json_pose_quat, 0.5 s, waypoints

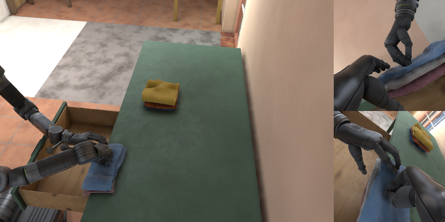R 606 -12 837, 0 0 -100, 17 99 0, 0, tips 13 49 121, 21 47 124, 3 49 125, -12 47 122, -28 49 110. L 569 54 817, 79 -21 -57, -59 0 -81, 94, tips 15 9 124, 21 -99 126, 4 -102 125, -12 -102 122, -28 -102 104. Base. Camera 967 -752 1878, -7 73 -68, 99 12 2
{"right": {"position": [0.606, -0.012, 0.837], "rotation": [0.001, -0.086, -0.996, -0.001], "gripper": 0.000, "thumb": [0.013, 0.049, 0.121], "index": [0.021, 0.047, 0.124], "middle": [0.003, 0.049, 0.125], "ring": [-0.012, 0.047, 0.122], "little": [-0.028, 0.049, 0.110]}, "left": {"position": [0.569, 0.054, 0.817], "rotation": [0.255, -0.592, 0.660, -0.385], "gripper": 0.094, "thumb": [0.015, 0.009, 0.124], "index": [0.021, -0.099, 0.126], "middle": [0.004, -0.102, 0.125], "ring": [-0.012, -0.102, 0.122], "little": [-0.028, -0.102, 0.104]}, "base": [0.000, 0.000, 0.000]}

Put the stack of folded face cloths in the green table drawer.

{"right": {"position": [0.605, -0.012, 0.836], "rotation": [0.001, -0.086, -0.996, 0.000], "thumb": [0.021, 0.083, 0.098], "index": [0.018, 0.024, 0.111], "middle": [0.005, 0.036, 0.118]}, "left": {"position": [0.608, 0.054, 0.813], "rotation": [0.256, -0.593, 0.660, -0.385], "index": [0.021, -0.102, 0.125], "ring": [-0.012, -0.103, 0.122], "little": [-0.028, -0.101, 0.104]}}
